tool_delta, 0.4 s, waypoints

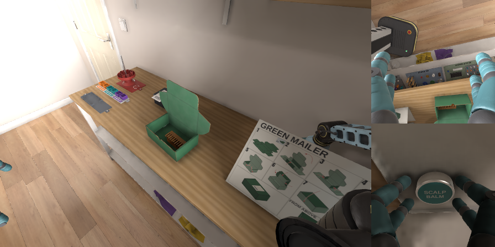R 585 624 429, 22 95 21, -72 1 70, 58, tips 19 -37 131, 19 37 131, -19 37 131, -19 -37 131. L -391 320 117, 0 100 0, -60 0 80, 112, tips 19 66 131, 19 -67 131, -19 -67 131, -19 66 131. Base. Camera 650, 0 71 71, 100 0 0

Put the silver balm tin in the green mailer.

R499501506500521500499t500500500i500500500m500500500r500500500 L500500500500500500500t500500500i500501501m500501500r500500500 B500500500
